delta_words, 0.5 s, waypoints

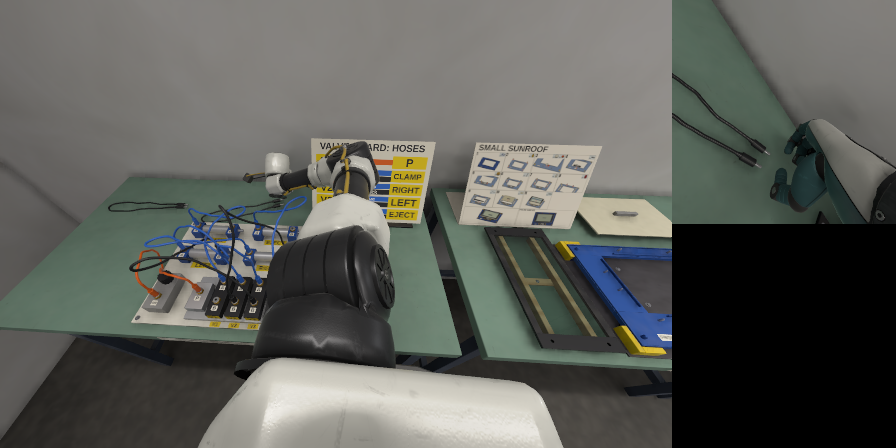R -212 622 700, 10 100 0, -32 3 95, 12, tips 17 28 106, 18 66 108, 7 43 74, -10 40 66, -21 39 60. Base. Head -85 49. Camera 680, 0 76 65, 100 0 0

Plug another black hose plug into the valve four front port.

R left 2 down 12 near 6 ccw 3 tipleft 6 open 1t501500500i500500500m500500499r500500500l501501500 B500500500
